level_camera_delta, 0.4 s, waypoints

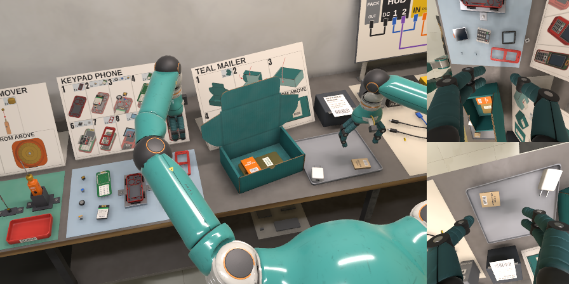R 411 987 1002, -3 100 1, -100 -3 -2, 84, tips 0 -51 145, 12 49 147, -12 50 147. L -172 908 1005, 0 100 -1, -18 1 98, 42, tips 0 30 145, 12 -29 146, -12 -29 146. Base. Camera 1096, -4 69 72, 100 6 0

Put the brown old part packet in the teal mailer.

R520561487499495500501t500500500i500500500m500500500 L500500500500500500501t500500500i500500500m500500500 B500500500
